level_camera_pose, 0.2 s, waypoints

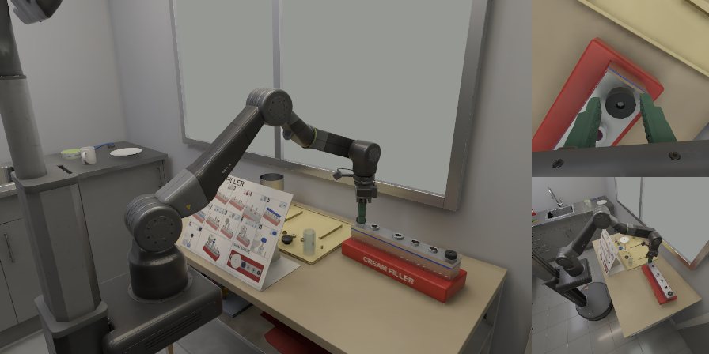R 312 530 1140, 0 100 0, 18 0 98, 40. Base. Camera 665, -1 32 95, 100 2 0
R578632535500600500518500598040 B500500500

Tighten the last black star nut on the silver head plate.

R578632535500600500496500600000
